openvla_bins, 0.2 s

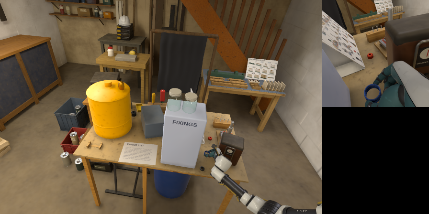R 324 321 1231, -53 26 81, 73 -35 59, 20, tips 15 23 124, 15 72 125, 7 45 63, -10 42 56, -22 41 51. Base. Camera 1038, 5 -82 -57

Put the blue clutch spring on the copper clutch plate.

130 114 103 130 105 111 13 128 128 128 128 128 128 128 128 128 128 128 128 128 128 128 128 128 128
